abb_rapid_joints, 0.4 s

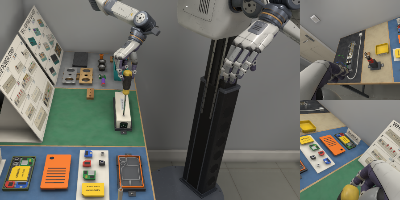R joints 63 38 -96 132 20 -83 109, 417 -42 228, 3 27 -96, 100 -8 0, 15, tips 15 26 124, 15 67 125, 6 45 63, -10 43 56, -22 41 51. L joints -9 75 40 120 78 -90 19, 427 455 466, 0 0 -100, -100 0 0, 96, tips 15 12 123, 21 -106 124, 4 -106 125, -13 -107 122, -28 -104 102. Torso joints 878. Base. Camera 1181 961 846, -58 -65 -49, -78 62 10
T_ROB_R: MoveAbsJ [63.4,38.0,-95.5,131.8,20.1,-82.6,108.7], vmax, fine, tool0;
T_ROB_R: g_MoveTo 14.7;
T_ROB_R: Set_thumb [15.1,25.9,124.4];
T_ROB_R: Set_index [14.8,66.7,124.9];
T_ROB_R: Set_middle [6.4,44.5,63.1];
T_ROB_R: Set_ring [-10.2,42.9,56.3];
T_ROB_R: Set_little [-22.3,41.4,51.1];
T_ROB_L: MoveAbsJ [-8.6,74.8,40.1,119.5,77.6,-89.6,19.1], vmax, fine, tool0;
T_ROB_L: g_MoveTo 96.0;
T_ROB_L: Set_thumb [15.0,12.0,123.1];
T_ROB_L: Set_index [21.1,-105.6,124.2];
T_ROB_L: Set_middle [4.0,-106.2,125.3];
T_ROB_L: Set_ring [-12.6,-106.9,121.5];
T_ROB_L: Set_little [-28.2,-104.4,102.2];
Set_torso [878.4];
Set_base [0.0,0.0,0.0];

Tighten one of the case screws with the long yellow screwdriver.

T_ROB_R: MoveAbsJ [57.6,27.5,-91.5,128.7,18.1,-107.1,127.0], vmax, fine, tool0;
T_ROB_R: g_MoveTo 0.6;
T_ROB_R: Set_thumb [16.9,51.9,116.3];
T_ROB_R: Set_index [18.9,42.7,117.0];
T_ROB_R: Set_middle [6.3,44.7,63.7];
T_ROB_R: Set_ring [-10.3,42.3,56.9];
T_ROB_R: Set_little [-21.6,41.4,51.7];
T_ROB_L: MoveAbsJ [-8.6,74.8,40.0,119.6,77.6,-89.5,19.2], vmax, fine, tool0;
Set_base [0.1,0.1,0.0];
